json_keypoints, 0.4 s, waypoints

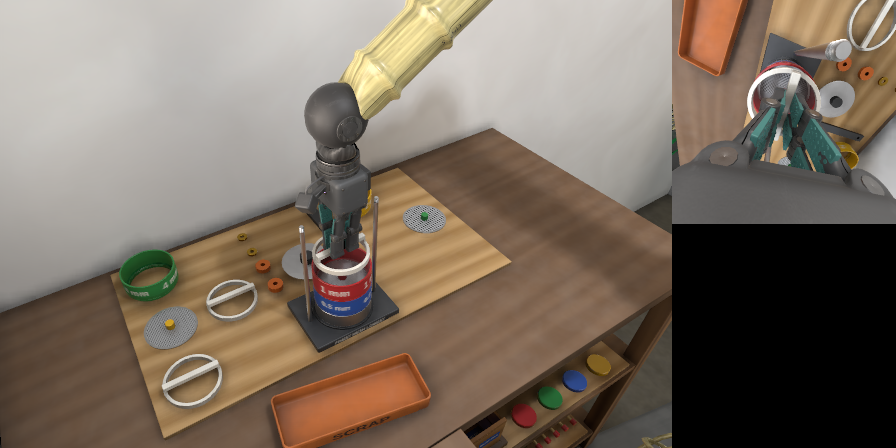R 714 -38 185, 0 0 -100, 87 -48 0, 9. Base. Camera 424 496 748, 37 -66 -65, -88 -47 -3
{"arm": {"points": [714.1, -37.7, 305.1, 700.8, -30.9, 185.1, 726.3, -45.0, 185.0]}, "base": [0.0, 0.0, 0.000]}

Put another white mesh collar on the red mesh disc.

{"arm": {"points": [713.8, -37.9, 284.4, 705.0, -33.0, 164.4, 722.5, -42.7, 164.4]}, "base": [0.2, 0.0, 0.000]}
